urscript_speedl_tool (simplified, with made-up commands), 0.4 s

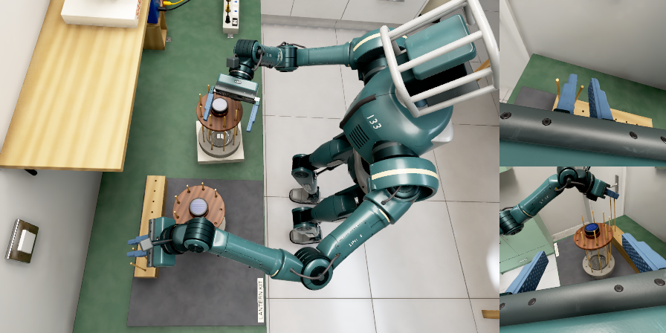R 6 766 451, -23 28 -93, -97 0 24, 110. L -219 851 126, -81 58 -6, -7 1 100, 19. Base. Camera 1972, 8 92 39, 100 -9 0

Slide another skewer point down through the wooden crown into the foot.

right: speedl(in_tool([0.000, 0.000, 0.000, 0.00, 0.00, 0.00]), a=5)
right: rq_move(0)
left: speedl(in_tool([-0.027, -0.001, 0.023, -0.01, 0.00, -0.02]), a=5)
left: rq_move(212)
set_base([0.000, 0.000, 0.000])
